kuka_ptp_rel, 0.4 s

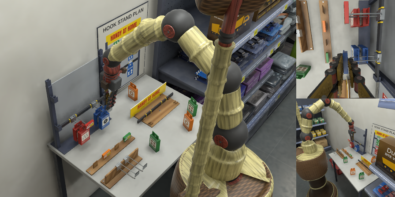R joints -17 18 34 86 0 36 -92, 612 184 256, 9 3 -100, 94 32 10, 10. Torso joints 304. Camera -554 788 1447, 61 -44 -66, -54 -84 6

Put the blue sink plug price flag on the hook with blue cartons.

PTP_REL {A1 1.90, A2 2.11, A3 -0.13, A4 -1.63, A5 0.59, A6 0.42, A7 -2.35}
GRIP(8.5)
